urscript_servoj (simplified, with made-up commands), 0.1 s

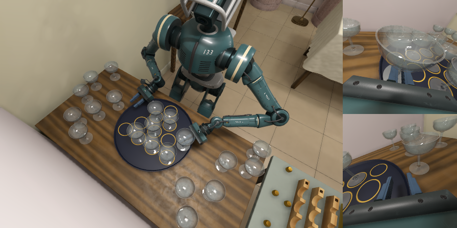R joints -12 37 -39 132 -47 -77 -104, 385 -241 52, 87 -33 -37, -35 -94 -1, 38. L joints 19 62 -56 126 -12 -30 -113, 451 156 80, 81 -47 -37, -50 -86 -1, 9. Torso joints 373. Base. Camera 780 261 937, -45 -26 -86, -55 84 3
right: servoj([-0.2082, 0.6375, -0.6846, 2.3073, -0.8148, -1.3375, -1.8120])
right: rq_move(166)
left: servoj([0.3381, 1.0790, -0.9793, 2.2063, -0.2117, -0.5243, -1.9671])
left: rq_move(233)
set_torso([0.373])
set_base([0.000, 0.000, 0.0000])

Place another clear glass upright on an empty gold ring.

right: servoj([-0.2110, 0.5533, -0.6773, 2.2811, -0.8848, -1.4473, -1.8048])
left: servoj([0.4589, 1.1024, -1.0852, 2.1757, -0.0955, -0.3759, -2.0680])
left: rq_move(240)
